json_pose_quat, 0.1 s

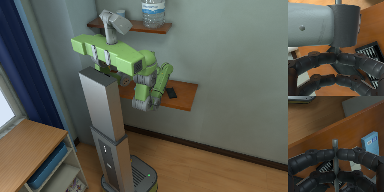R 430 8 1060, 0 45 -89, -1 89 45, 1, tips 18 -9 129, 18 8 129, -18 9 129, -18 -8 130. L 513 3 1063, 0 -46 -89, -1 89 -46, 0, tips 18 9 131, 18 -7 131, -18 -7 131, -18 7 131. Base. Camera -700 -900 2093, 58 54 -61, 65 -76 -4
{"right": {"position": [0.430, 0.008, 1.060], "rotation": [0.001, 0.005, -0.972, -0.234], "gripper": 0.001, "thumb": [0.018, -0.009, 0.129], "index": [0.018, 0.008, 0.129], "middle": [-0.018, 0.009, 0.129], "ring": [-0.018, -0.008, 0.130]}, "left": {"position": [0.513, 0.003, 1.063], "rotation": [0.000, -0.003, 0.972, -0.234], "gripper": 0.000, "thumb": [0.018, 0.009, 0.131], "index": [0.018, -0.007, 0.131], "middle": [-0.018, -0.007, 0.131], "ring": [-0.018, 0.007, 0.131]}, "base": [0.000, 0.000, 0.000]}

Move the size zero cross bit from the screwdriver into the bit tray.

{"right": {"gripper": 0.000, "thumb": [0.018, 0.001, 0.123], "index": [0.018, -0.008, 0.119], "middle": [-0.018, -0.009, 0.118], "ring": [-0.018, 0.010, 0.117]}, "left": {"position": [0.514, 0.003, 1.063], "thumb": [0.018, 0.005, 0.128], "index": [0.018, -0.001, 0.126], "middle": [-0.018, -0.001, 0.126], "ring": [-0.018, 0.001, 0.127]}}
